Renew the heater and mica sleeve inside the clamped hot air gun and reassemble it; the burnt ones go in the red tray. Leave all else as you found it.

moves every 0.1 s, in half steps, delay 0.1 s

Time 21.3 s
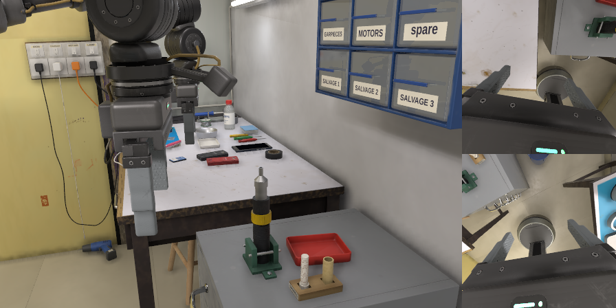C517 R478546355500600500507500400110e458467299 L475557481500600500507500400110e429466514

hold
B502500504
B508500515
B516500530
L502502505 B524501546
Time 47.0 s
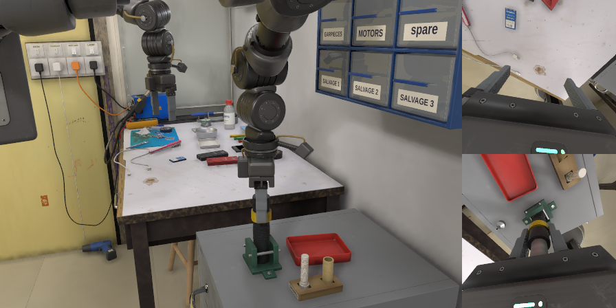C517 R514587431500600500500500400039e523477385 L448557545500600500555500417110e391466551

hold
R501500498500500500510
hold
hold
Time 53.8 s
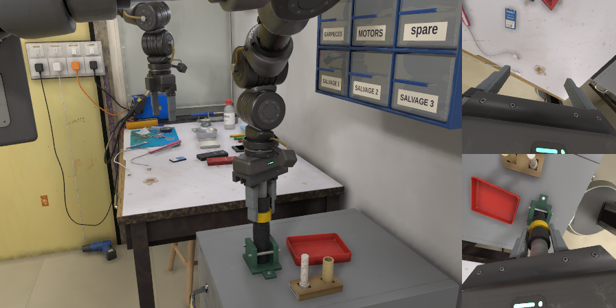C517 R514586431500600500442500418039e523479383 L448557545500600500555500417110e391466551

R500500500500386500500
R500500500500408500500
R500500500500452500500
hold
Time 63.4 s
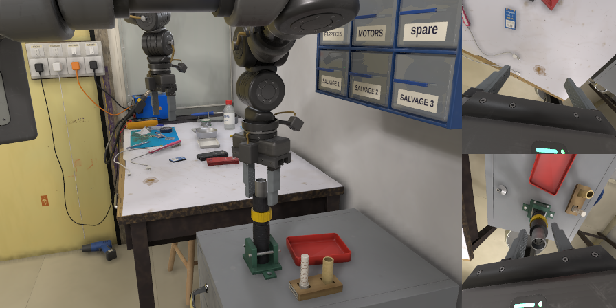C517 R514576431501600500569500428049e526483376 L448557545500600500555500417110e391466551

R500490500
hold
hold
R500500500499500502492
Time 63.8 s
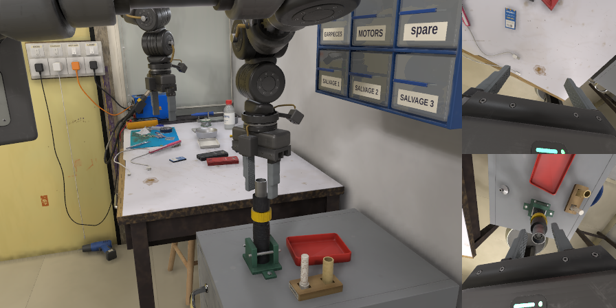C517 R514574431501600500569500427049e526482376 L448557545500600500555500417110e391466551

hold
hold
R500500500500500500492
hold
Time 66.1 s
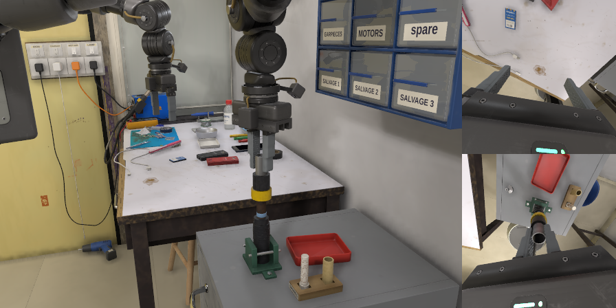C517 R514559431500600500569500428022e524467375 L448557545500600500555500417110e391466551

R500452500
R499452502
R497456503
R493460508
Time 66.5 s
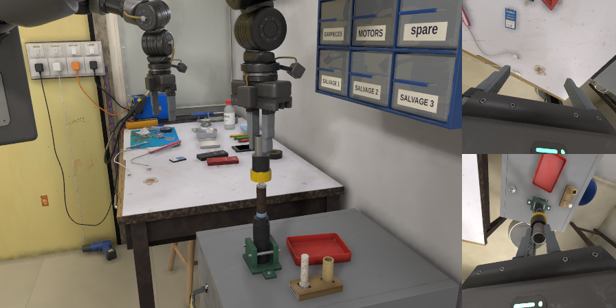C517 R514549431500600500569500427022e523460374 L448557545500600500555500417110e391466551

R486472520
R479486532
R469512546
R461536556
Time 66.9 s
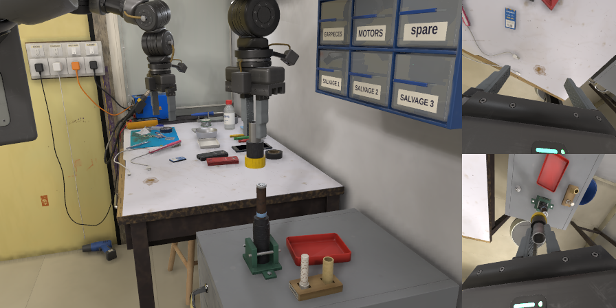C517 R510547437500600500569500427022e521459380 L448557545500600500555500417110e391466551

R460560559
R463576556
R467590547
R471596540
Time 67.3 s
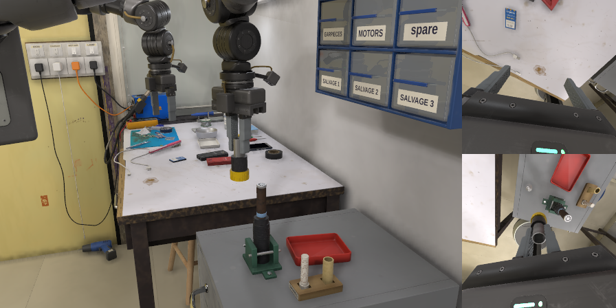C517 R501564449500600499569500427022e518470394 L448557545500600500555500417110e391466551

R479602531
R484604524
R487602516e488572532
R491594512e485562526
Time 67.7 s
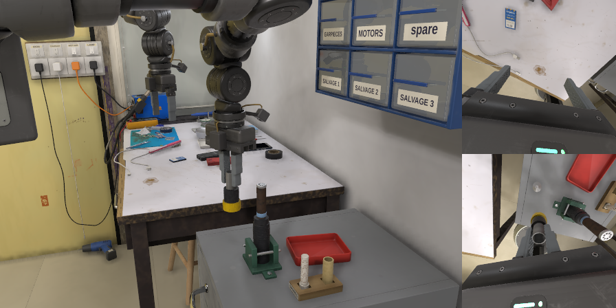C517 R498582454500600500569500427022e515485402 L448557545500600500555500417110e391466551

R495578507
R496560505e492550503
R497538501e496544499
R498520499e499532497
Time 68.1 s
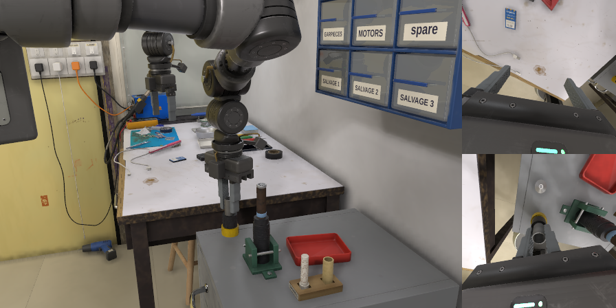C517 R498596455500600500569500428022e513496405 L448557545500600500555500417110e391466551

R501508498
hold
hold
hold
hold
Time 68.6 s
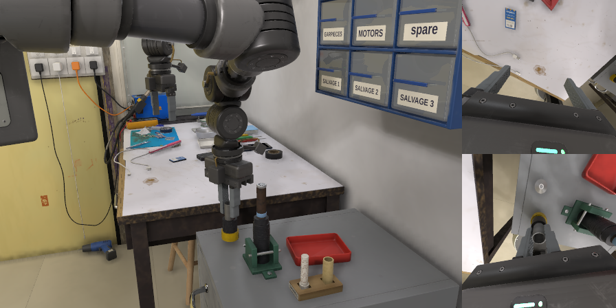C517 R498597455500600500569500428022e513498404 L448557545500600500555500417110e391466551

R500502500
R500506500
R500512500
R500514500
R500516500
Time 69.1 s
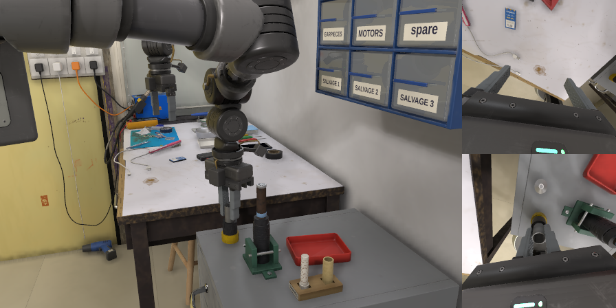C517 R498599455500600500569500427022e513499404 L448557545500600500555500417110e391466551

R500514500
R498510499
hold
R498502499
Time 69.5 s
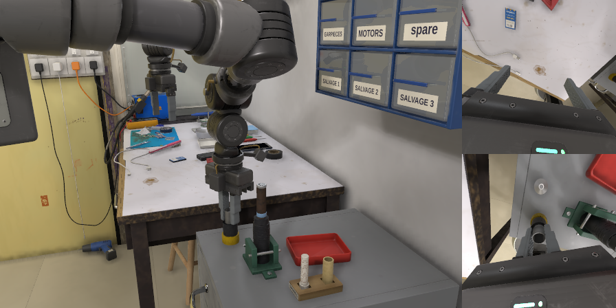C517 R498601455500600500569500428022e512501405 L448557545500600500555500417110e391466551

hold
R500502500
hold
hold
R500500500
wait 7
R500500500500500500518
hold
hold
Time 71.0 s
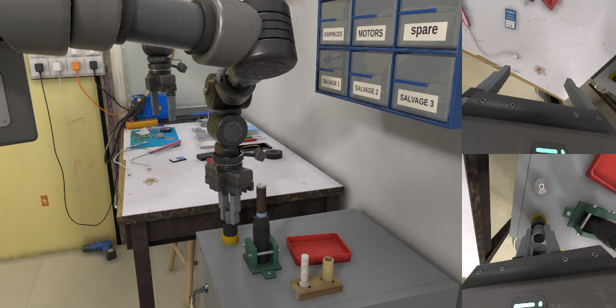C517 R498601455500600500569500428022e512501405 L448557545500600500555500417110e391466551

hold
hold
hold
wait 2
R500494500
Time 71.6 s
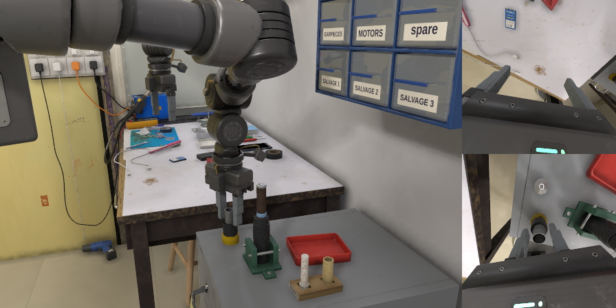C517 R498601455500600500569500428040e512501405 L448557545500600500555500417110e391466551

R500486500
R500470500
R499454497
R501434498503498499500
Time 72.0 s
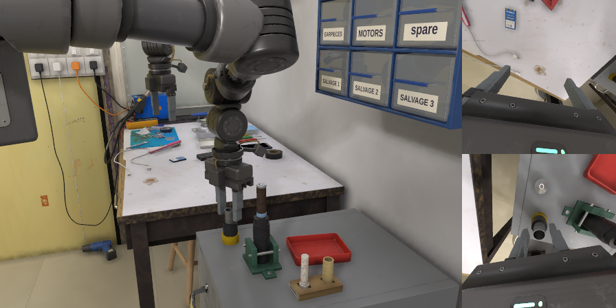C517 R498594455500600500569500428040e513497404 L448557545500600500555500417110e391466551

R502420494503498497500
R508408490504494495500e517430479
R510404485507492494494e519426469
R520404471507490492500e523426453
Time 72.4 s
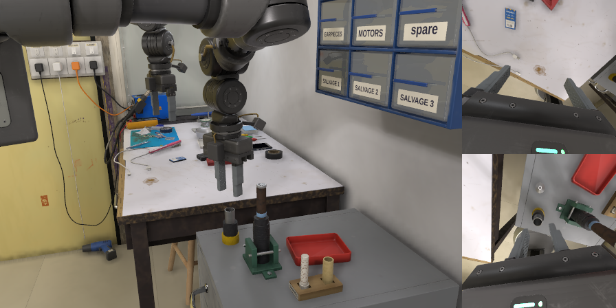C517 R499578453503600504572500430040e517484399 L448557545500600500555500417110e391466551

R527410459507490492500e527434437
R536424446507490492500e528444423
R542442437509490493500e529460410
R545470434509490493500e525476409
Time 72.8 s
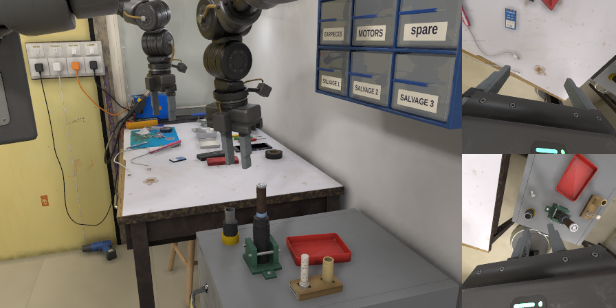C517 R507561441509599512577500436034e523473384 L448557545500600500555500417110e391466551

R545492436509492495500
R536518446506494496500
R526534461504494495500
R515542478
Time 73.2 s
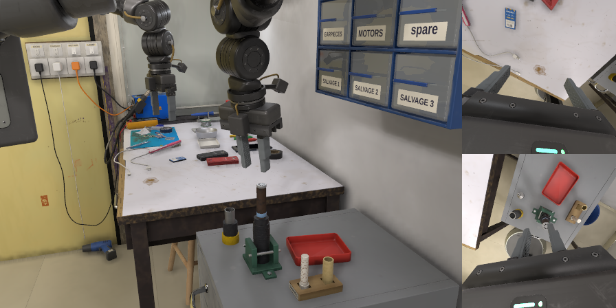C517 R514565431512598516580500440034e526475369 L448557545500600500555500417110e391466551

R508538490501498498500
R503528497
R501518498
hold
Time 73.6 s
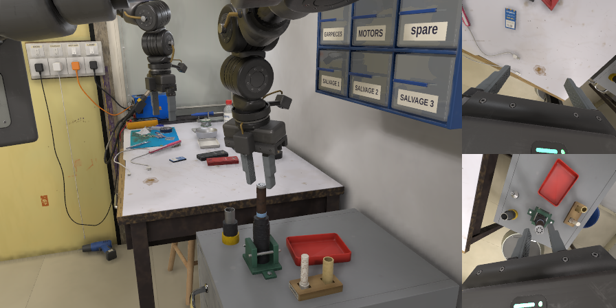C517 R514570431512598516580500440034e527479367 L448557545500600500555500417110e391466551

hold
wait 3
R500500500500500500496
hold
R500500500500500500496
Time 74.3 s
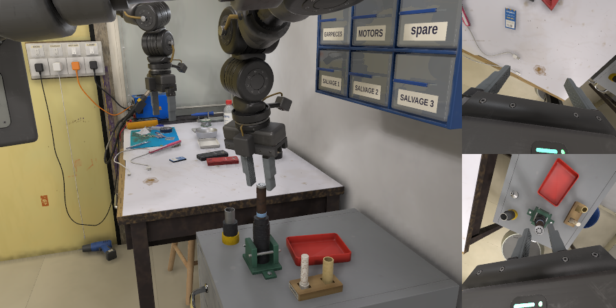C517 R514570431512598516580500440030e527479368 L448557545500600500555500417110e391466551

R498500499500500500496
hold
R500500500500500500496
hold
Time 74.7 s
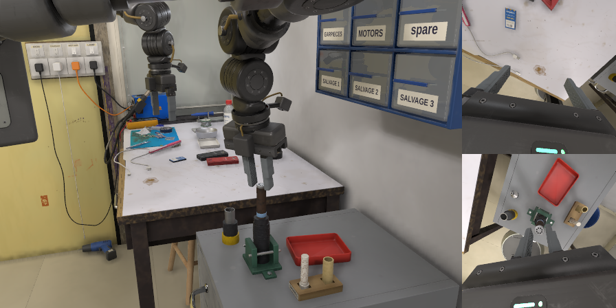C517 R514570431512598516580500440022e527480368 L448557545500600500555500417110e391466551

R500500500500500500496
hold
R500500500500500500496
hold
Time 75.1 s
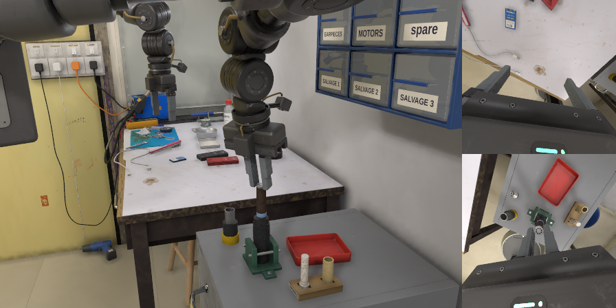C517 R514570431512598516580500440019e527480368 L448557545500600500555500417110e391466551

hold
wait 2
R500496500
R500492500
R500484500
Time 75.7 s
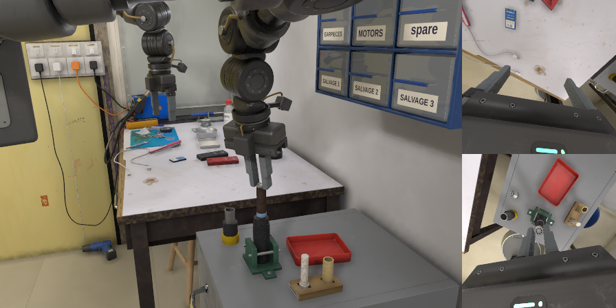C517 R514570431512598516580500440018e527479368 L448557545500600500555500417110e391466551

R501476498
R501470496
R504470495
R513480490500502500500
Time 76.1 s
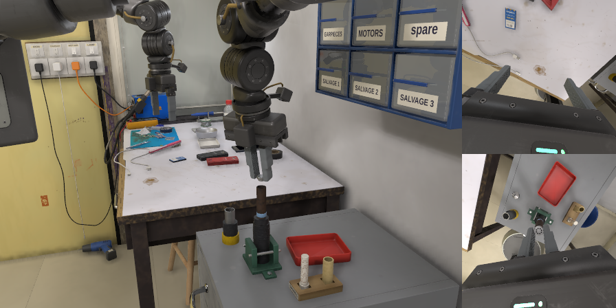C517 R515564430512598516580500440018e527476366 L448557545500600500555500417110e391466551

R526490484500504500500
R539512472500506500500
R551530462500508500500e506514453
R561550455500508500500
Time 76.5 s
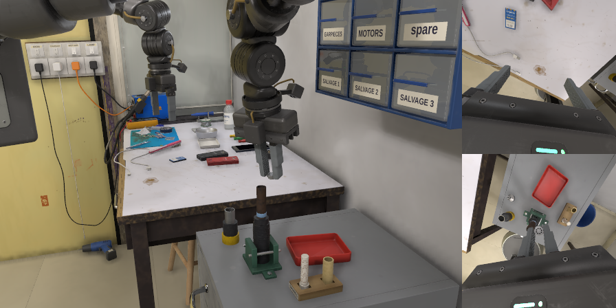C517 R522566425513598516578500437018e528477360 L448557545500600500555500417110e391466551

R566562453500510500500
R566574453500510500500
R564578456501510498500
R557578460501510498500
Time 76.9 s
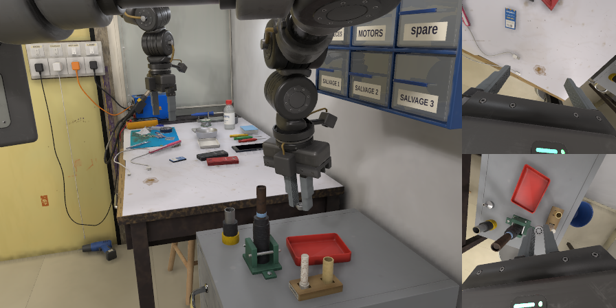C517 R535580416513598515573500432018e528486351 L448557545500600500555500417110e391466551

R548574465501510498500e497544480
R536566473501508498500e497536490
R524552483501506498500
R513534490
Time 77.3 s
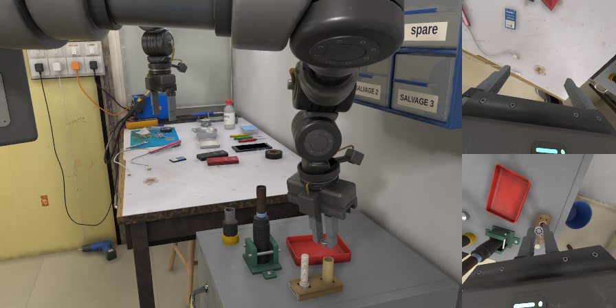C517 R543594410515598514569500428018e528494348 L448557545500600500555500417110e391466551

R506518496502502501500
R503506499
hold
hold
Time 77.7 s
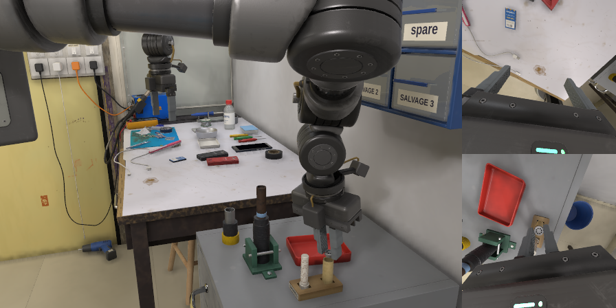C517 R544596410515598515569501427018e528496347 L448557545500600500555500417110e391466551

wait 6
R497500501
R497502501
R498506499
R500508500
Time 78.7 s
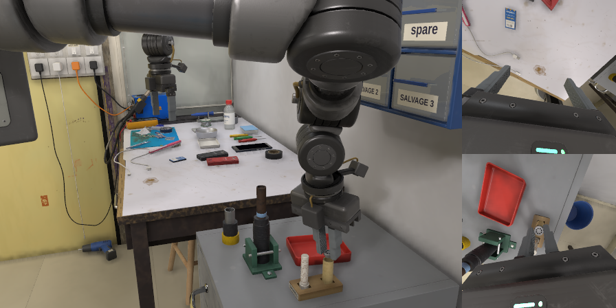C517 R543597410515598515569501427018e527496348 L448557545500600500555500417110e391466551

R500510500
R500510500
R500506500
R500504500
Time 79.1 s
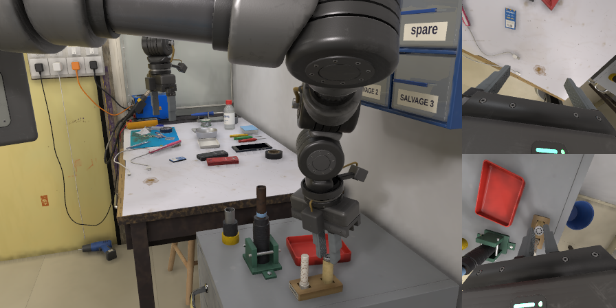C517 R543599410515598515569501427018e527497348 L448557545500600500555500417110e391466551

hold
hold
hold
R500500500500500500516
hold
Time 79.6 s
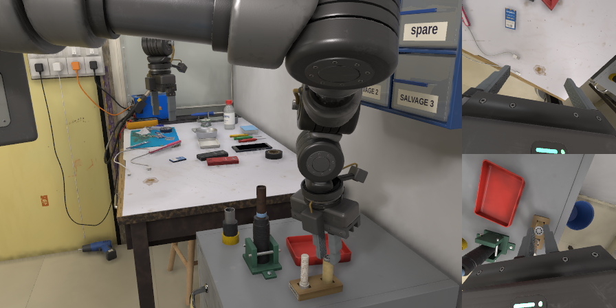C517 R543599410515598515569500427019e527497348 L448557545500600500555500417110e391466551

hold
hold
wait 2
R500492500
R498484499
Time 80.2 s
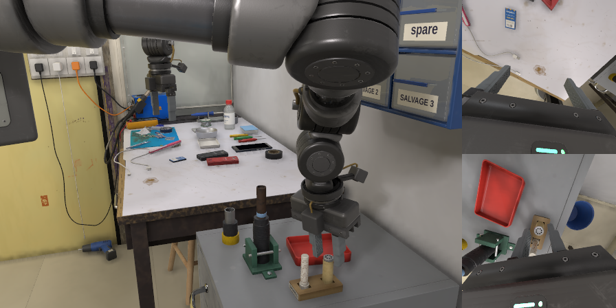C517 R543598410515598515569500427035e527497348 L448557545500600500555500417110e391466551

R497466501
R494448504
R488428508498498499500e504450501
R479414515498496499500
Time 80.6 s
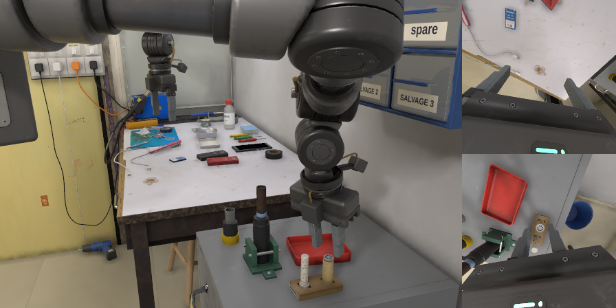C517 R542589410515598515569500428035e528491347 L448557545500600500555500417110e391466551

R465410525500496500500
R453412533499496502500
R440420543499494502500
R431432550500494500500e499454553
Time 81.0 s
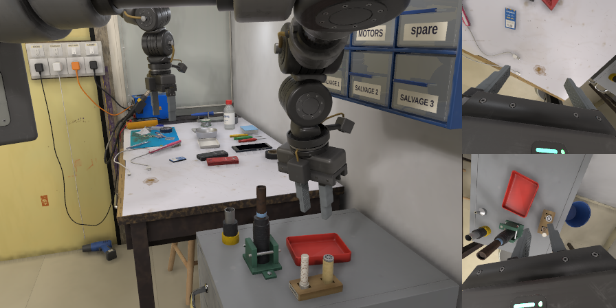C517 R535573416515598515571500430035e528481350 L448557545500600500555500417110e391466551

R426452553498494499500e497462561
R428468553e496470565
R437492546499496502500
R449510536
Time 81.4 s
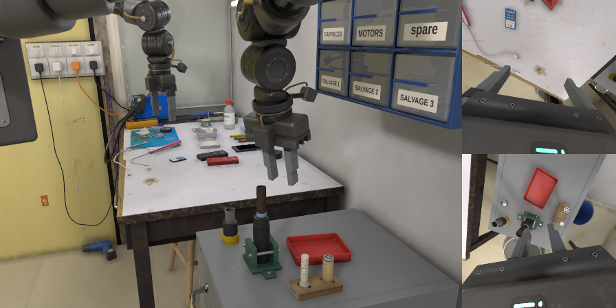C517 R521564426515598515573499432035e527475363 L448557545500600500555500417110e391467551

R466532521
R480546514500498500500
R491550505
R497544501
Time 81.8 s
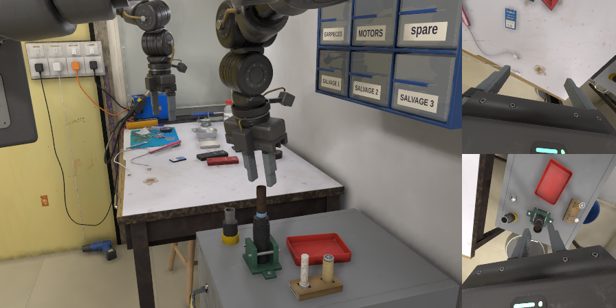C517 R514572431514598515575500433035e527481369 L448557545500600500555500417110e391466551

R500530500
R500518500
R500508500
hold
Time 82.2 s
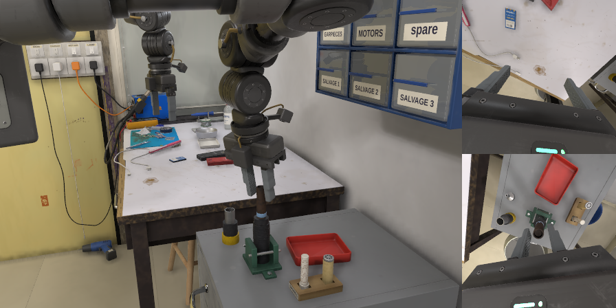C517 R514576431514598515575500433035e527484369 L448557545500600500555500417110e391467551

hold
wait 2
R500500500500500500494
hold
hold
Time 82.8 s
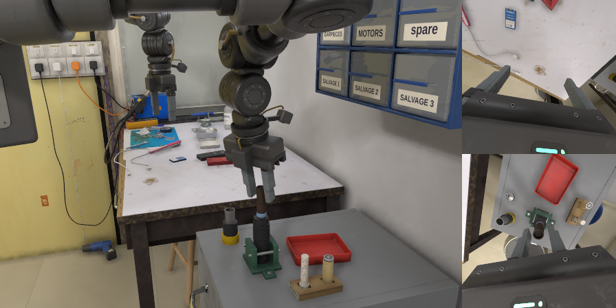C517 R514576431514598515575500433029e527484369 L448557545500600500555500417110e391467551

R500500500500500500494
hold
R500500500500500500494
hold
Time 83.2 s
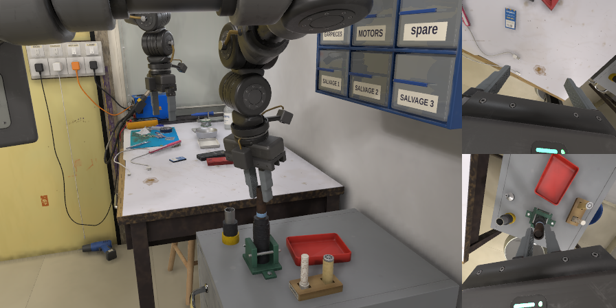C517 R514576431514598515575500433019e527484369 L448557545500600500555500417110e391467551

R498500499500500500494
hold
R501500498500500500494
hold
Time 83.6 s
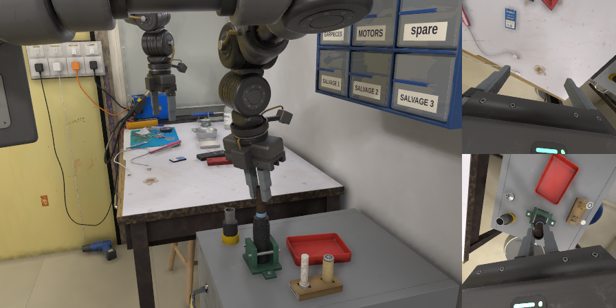C517 R514576431514598515575500433018e527484369 L448557545500600500555500417110e391467551

hold
hold
R500494500
R500490500
